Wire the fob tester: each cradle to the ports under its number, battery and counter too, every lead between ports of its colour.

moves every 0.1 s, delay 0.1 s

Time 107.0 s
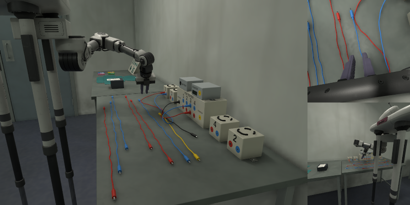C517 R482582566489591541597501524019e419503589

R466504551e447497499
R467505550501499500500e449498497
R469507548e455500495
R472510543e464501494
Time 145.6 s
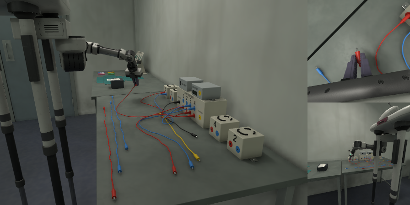C517 R471582621514591539594500465010e375509587

R544502472500527499500e521506507
R544503472500527499500e522507507
R544504472500527500500e525508507
R543506472500527500500e527508506
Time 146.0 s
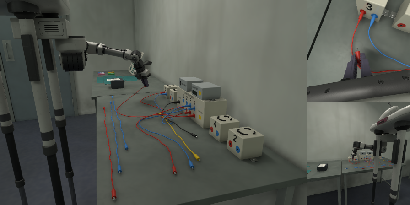C517 R492583607530591529569500427010e387511590

R540510476499525499500
R536513481499521499500
R530519487500517500500
R524524493500514500500
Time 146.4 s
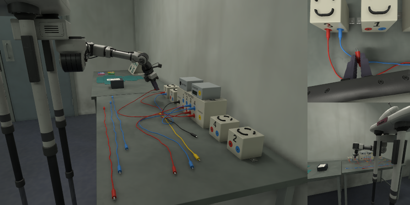C517 R508587597539591516540499408010e398518592

R518526499500510500500e515517502
R513523502500507500500e512514502
R508518502500505499500e508508501
R505512501e505506500
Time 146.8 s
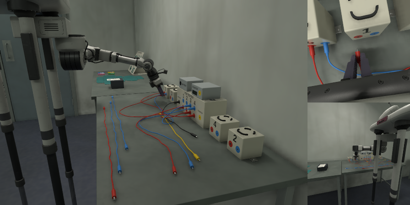C517 R515597597540591511527499404010e403523593

R503504501501501500500
hold
hold
hold
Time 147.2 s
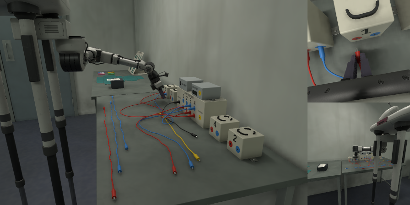C517 R517600597541591510525500403010e405524593

R503500500
R506499500
R510499499500500499500
R511499500
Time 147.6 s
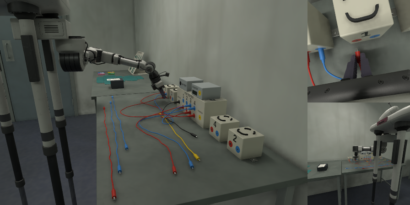C517 R519600597542590510525500403010e407525593

R510500501
R509500502
R508500502
R507500502
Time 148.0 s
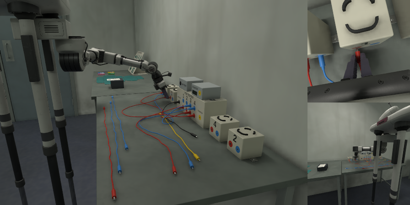C517 R523600597542590510524499403010e410526592

R508500502
R510500503
R510500503
R509500503
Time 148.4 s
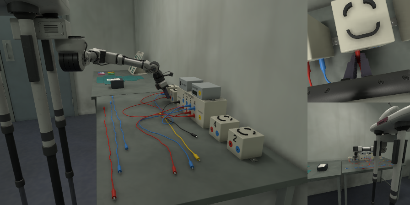C517 R524600598541591510525499403010e412526592

hold
hold
R503499501
R500499500
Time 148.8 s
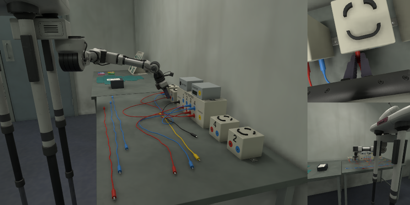C517 R525600598540591510525499403010e413526592

R499499500
hold
hold
R499499500500500500510
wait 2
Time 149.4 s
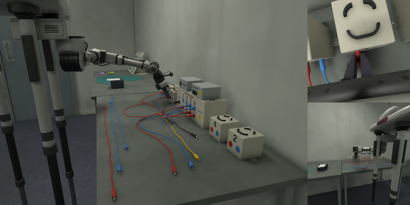C517 R525600598542590510525500403010e412526592

hold
R500500500
hold
hold
